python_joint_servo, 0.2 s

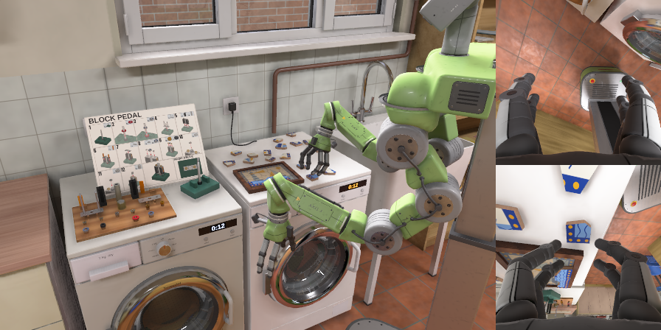R joints 17 -21 73 63 147 144 -41, 492 -219 897, 16 36 -92, -92 39 0, 50, tips 18 -33 147, 18 33 147, -18 33 146, -18 -32 147. L joints 11 -37 64 84 56 -143 135, 380 257 811, 0 0 -100, 0 -100 0, 126, tips 18 74 147, 18 -74 147, -18 -74 147, -18 74 147. Torso joints 672. Base. Camera -82 1109 1603, 50 -75 -43, -83 -55 -1
right.servo_j([0.291, -0.359, 1.280, 1.103, 2.572, 2.518, -0.713])
right.gripper.move(0.050)
right.move_thumb(0.018, -0.033, 0.147)
right.move_index(0.018, 0.033, 0.147)
right.move_middle(-0.018, 0.033, 0.146)
right.move_ring(-0.018, -0.032, 0.147)
left.servo_j([0.196, -0.648, 1.114, 1.461, 0.979, -2.495, 2.354])
left.gripper.move(0.126)
left.move_thumb(0.018, 0.074, 0.147)
left.move_index(0.018, -0.074, 0.147)
left.move_middle(-0.018, -0.074, 0.147)
left.move_ring(-0.018, 0.074, 0.147)
torso.move(0.672)
base.move(0.000, 0.000, 0.000)

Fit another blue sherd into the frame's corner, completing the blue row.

right.servo_j([0.292, -0.357, 1.246, 1.116, 2.595, 2.484, -0.695])
right.move_middle(-0.018, 0.032, 0.147)
right.move_ring(-0.018, -0.033, 0.147)
